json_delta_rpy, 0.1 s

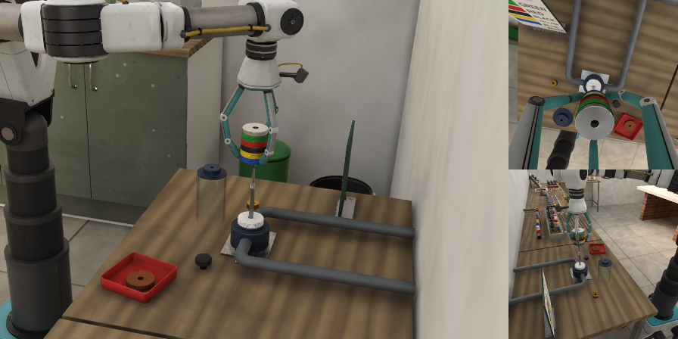R 603 -88 216, 0 0 -100, -26 -97 0, 48, tips 0 -28 198, 27 16 199, -28 17 199. Base. Camera 918 -1272 739, -23 88 -41, 96 28 5

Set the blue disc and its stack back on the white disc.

{"arm": {"position": {"x": 0.9, "y": 0.9, "z": -5.7}, "grip": 0.19}}
